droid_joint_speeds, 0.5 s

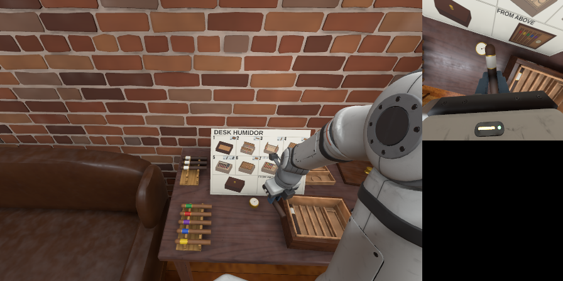R joints -7 12 134 6 30 -34, 433 60 115, 7 6 -100, 60 -80 -1, 19. Torso joints 445. Base. Camera 5 175 707, 74 22 -64, 29 -96 0

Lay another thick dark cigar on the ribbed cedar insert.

[0.61, 0.08, -0.10, 0.17, 0.25, -0.08, 0.88, 0.000, 0.000, 0.000, 0.000]
